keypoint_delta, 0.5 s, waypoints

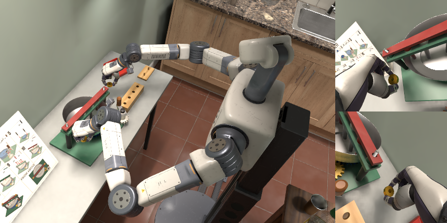R -108 1100 1135, 0 100 0, -99 0 -14, 12, tips 15 28 124, 15 65 125, 7 44 63, -10 42 56, -22 41 51. L -170 1077 764, 0 100 0, 99 1 -13, 12, tips 15 -29 124, 15 -66 125, 6 -45 63, -10 -42 56, -22 -41 51. Base. Camera 1227, 13 74 66, 99 -17 0

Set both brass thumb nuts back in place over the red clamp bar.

R487401438490499498514499499t501514496i502486496m500500500r500500500l500501500 L432418533489500509513500492t501485496i502514496m500500500r500498499l501500500 B500500500
